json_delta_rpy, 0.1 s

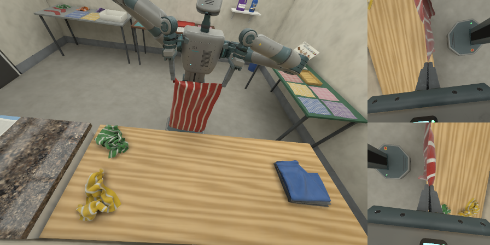R 456 -175 1281, 14 14 -98, 99 -9 13, 3. L 456 141 1280, 14 -14 -98, -99 0 -14, 2. Base. Camera 1180 -114 1752, -63 4 -77, -6 99 11

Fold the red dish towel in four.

{"right": {"position": {"x": 0.0, "y": 0.0, "z": -10.9}, "grip": 0.05}, "left": {"position": {"x": 0.0, "y": 0.3, "z": -10.5}, "grip": 0.00}}
